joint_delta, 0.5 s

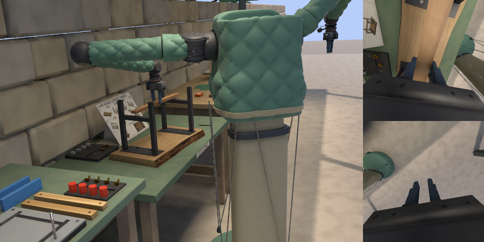R joints 3 132 -35 106 -50 56 136, 506 -769 1222, 0 0 -100, 55 -84 0, 22. L joints 102 81 -121 137 77 -75 16, 485 389 1010, 0 0 -100, -66 -75 0, 35. Torso joints 799. Base. Camera -1693 669 1491, 95 -18 -27, -21 -98 -6

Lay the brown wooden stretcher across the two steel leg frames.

L479493493493480518506465 B500500500
